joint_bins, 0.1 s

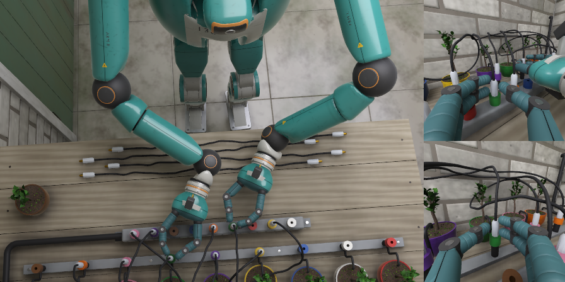R joints 55 21 -66 68 141 81 12, 662 -167 81, 91 -42 -1, -42 -91 7, 13, tips 0 -15 145, 12 15 146, -12 15 147. L joints 78 31 -112 85 -46 -61 -134, 596 -7 71, 86 -51 -2, -51 -85 -11, 13, tips 0 16 145, 12 -14 146, -12 -15 147. Torso joints 482. Base. Camera 706 -79 1221, -27 2 -96, 8 100 0

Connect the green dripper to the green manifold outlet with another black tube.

123 138 123 152 126 132 121 37 128 128 128 128 128 128 128 128 128 132 141 125 150 129 129 124 36 128 128 128 128 128 128 128 128 128 128 128 128 128
